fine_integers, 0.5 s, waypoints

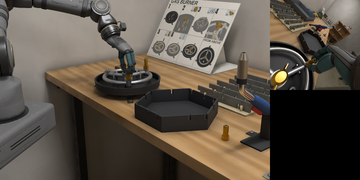R 361 -260 945, 1 -7 -100, -59 -81 5, 15, tips 14 25 104, 18 55 105, 4 51 104. Base. Camera -659 -649 1255, 89 32 -33, 33 -94 -2
36100,-26010,94456,29238,-9533,503,1536,1434,2501,10439,1812,5511,10529,410,5084,10398,0,0,0

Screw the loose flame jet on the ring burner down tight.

35974,-26223,94508,30902,-91,653,1596,1322,2433,10408,1812,5371,10507,310,5384,10498,-7,8,1
